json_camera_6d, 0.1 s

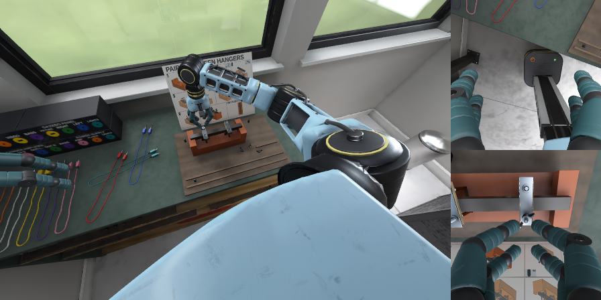R -101 -126 642, 0 52 85, -95 25 -16, 13, tips 19 -15 131, 19 14 131, -19 15 131, -19 -15 131. L -342 79 246, 0 52 85, 81 -50 31, 112, tips 19 66 131, 19 -66 131, -19 -66 131, -19 66 131. Base. Head -36 58. Camera 631, 0 -52 -85
{"right": {"position": [-0.101, -0.126, 0.642], "rotation": [0.298, 0.814, -0.499, -0.954, 0.253, -0.158], "gripper": 0.013, "thumb": [0.019, -0.015, 0.131], "index": [0.019, 0.014, 0.131], "middle": [-0.019, 0.015, 0.131], "ring": [-0.019, -0.015, 0.131]}, "left": {"position": [-0.342, 0.079, 0.246], "rotation": [-0.592, -0.687, 0.422, 0.806, -0.504, 0.310], "gripper": 0.112, "thumb": [0.019, 0.066, 0.131], "index": [0.019, -0.066, 0.131], "middle": [-0.019, -0.066, 0.131], "ring": [-0.019, 0.066, 0.131]}, "base": [0.000, 0.000, 0.000], "head": [-0.632, 1.019]}

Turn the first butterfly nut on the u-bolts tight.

{"right": {"position": [-0.112, -0.120, 0.637], "rotation": [0.861, 0.434, -0.267, -0.509, 0.733, -0.451], "gripper": 0.013, "thumb": [0.019, -0.015, 0.131], "index": [0.019, 0.015, 0.132], "middle": [-0.019, 0.014, 0.131], "ring": [-0.019, -0.014, 0.131]}, "left": {"position": [-0.342, 0.079, 0.246], "rotation": [-0.592, -0.687, 0.422, 0.806, -0.504, 0.310], "gripper": 0.112, "thumb": [0.019, 0.066, 0.131], "index": [0.019, -0.066, 0.131], "middle": [-0.019, -0.066, 0.131], "ring": [-0.019, 0.066, 0.131]}, "base": [0.000, 0.000, 0.000], "head": [-0.632, 1.019]}
